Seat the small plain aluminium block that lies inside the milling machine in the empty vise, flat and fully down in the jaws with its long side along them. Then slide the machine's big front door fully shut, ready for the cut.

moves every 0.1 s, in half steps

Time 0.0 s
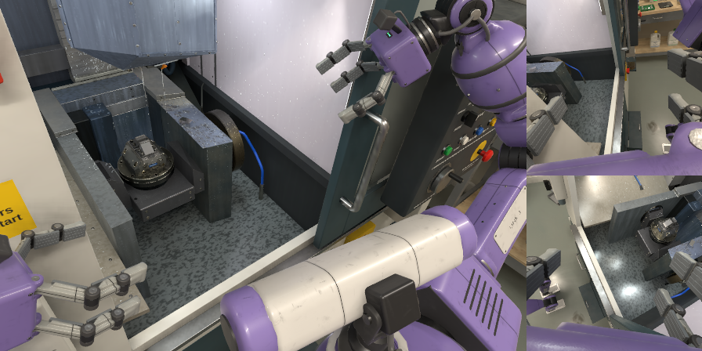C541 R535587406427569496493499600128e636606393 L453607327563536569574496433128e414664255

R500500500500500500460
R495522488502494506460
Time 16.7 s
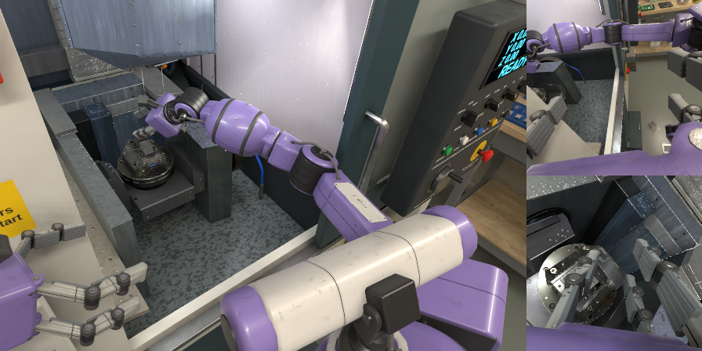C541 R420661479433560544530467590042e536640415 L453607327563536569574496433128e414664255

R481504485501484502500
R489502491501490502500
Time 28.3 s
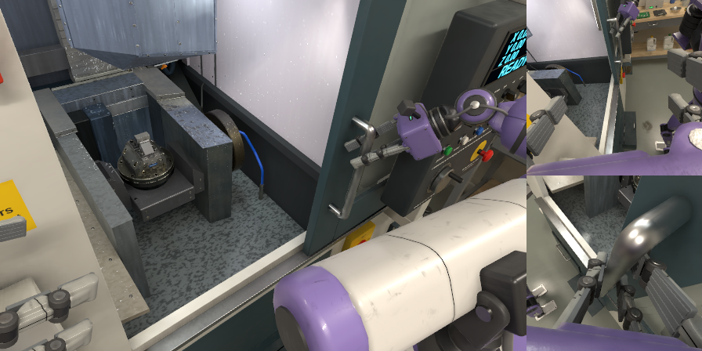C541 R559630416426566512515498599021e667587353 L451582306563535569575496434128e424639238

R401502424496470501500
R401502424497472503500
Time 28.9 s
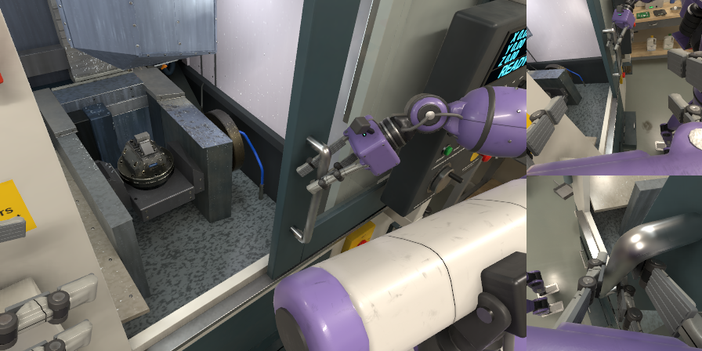C541 R531630394426567490485498599021e656584374 L451582306563536569575496434128e424639238

R403502423496478501500
R403504423496482501500
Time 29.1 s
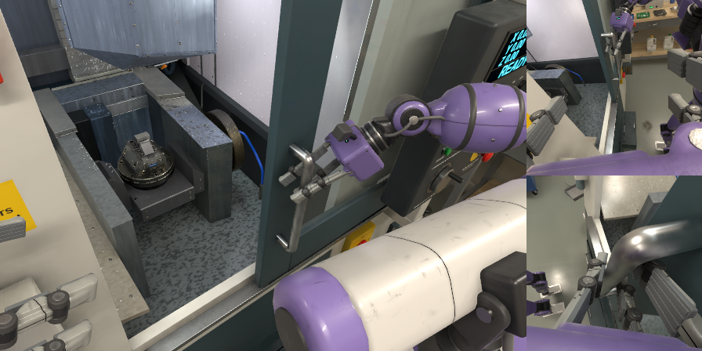C541 R524630388427567485479498598021e649583382 L451582306563536569575496434128e424639238

R404504424496484501500
R404504424496488501500e406484572
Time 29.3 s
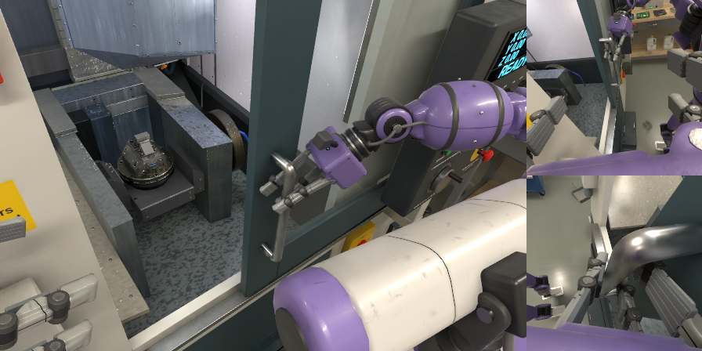C541 R514630381428567481474498596021e640582390 L451582306563536569575496434128e424639238

R404504424496492501500e399480567
R406504426
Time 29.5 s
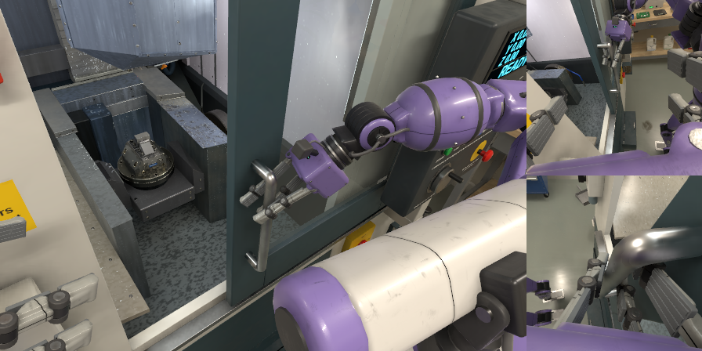C541 R503631372429567479470498595021e629579397 L451582306563536569575496434128e424639238

R406504426
R406504426
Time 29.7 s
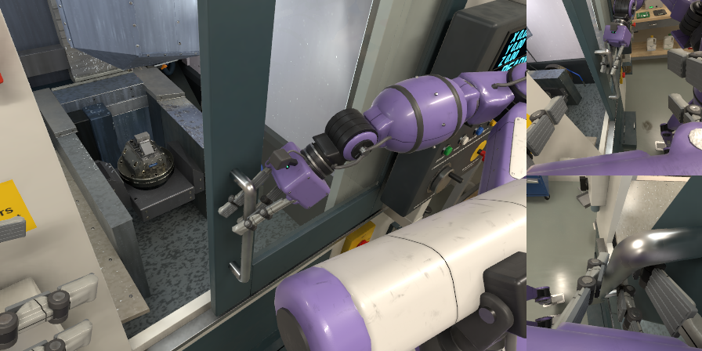C541 R493631365429567479470498595021e616577403 L451582306563536569575496434128e425639238

R406504426e368478531
R407504425e366478520
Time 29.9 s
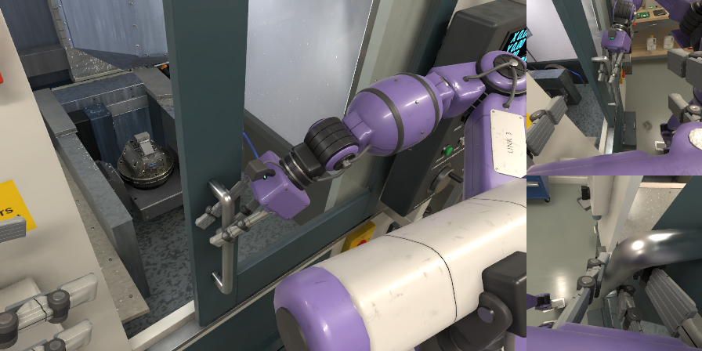C541 R484631357429567479470498595020e602574406 L451582306563536569575496434128e425639238

R407504425e367486513
R407502425e367492503
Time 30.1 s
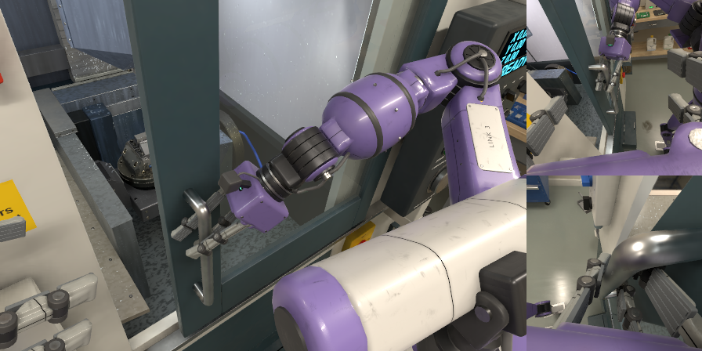C541 R475631350429567479470498595020e588572407 L451582306563536569575496434128e424639238

R413502428e374498493
R421502434e392502489
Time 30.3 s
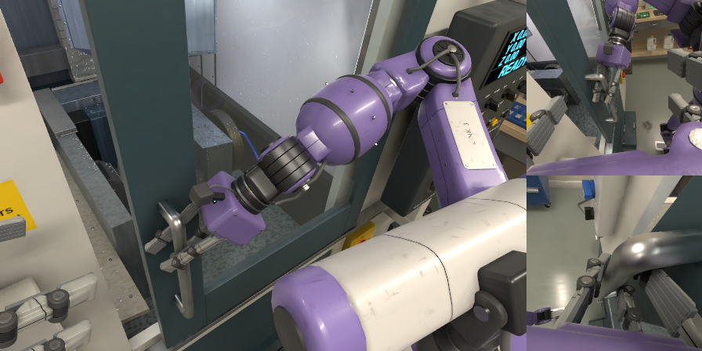C541 R466631343429567478470498595020e574571406 L451582306563536569575496434128e424639238

R434502443e413502486
R448502453e430506487
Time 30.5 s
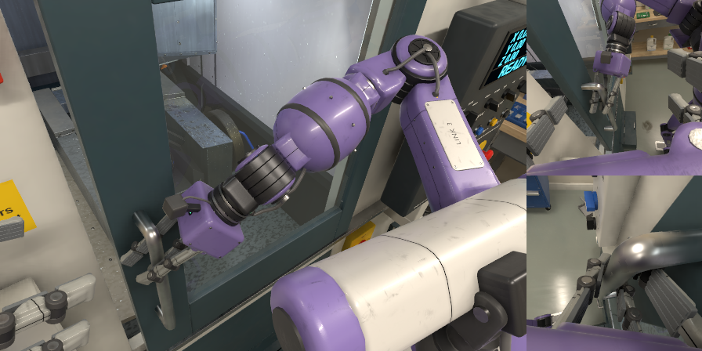C541 R460631338429567478469499595020e564571404 L451582306563535569575496434128e424639238

R461502465e450510491
R472502471e465508493
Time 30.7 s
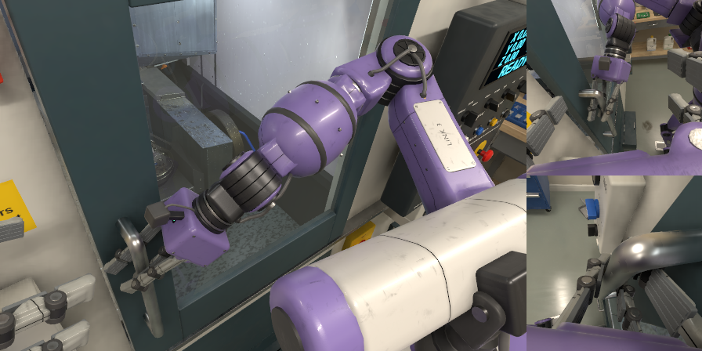C541 R454631334429567478469499595020e558571403 L451582306563535569575496434128e424639238

R477504477e473506494
R479504479e476504494
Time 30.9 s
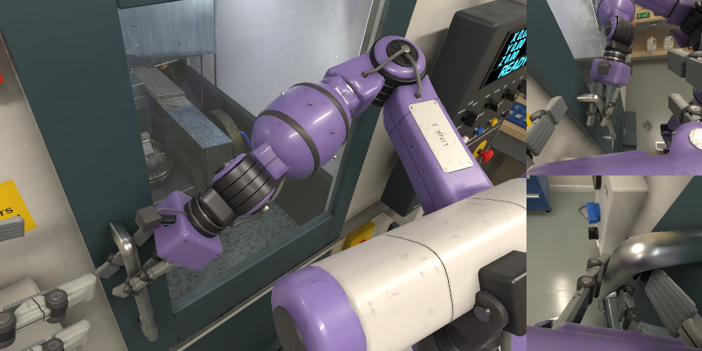C541 R452631333429567478469499595020e555571402 L451582306563535569575496434128e425639238

R485504483
hold
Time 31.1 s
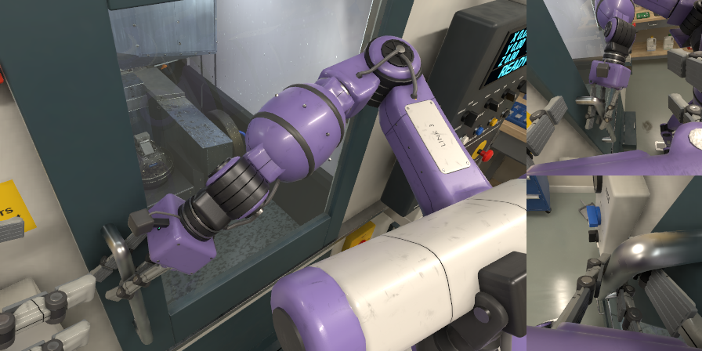C541 R450631331429567478469498595020e554571401 L451582306563535569575496434128e424639238

hold
hold
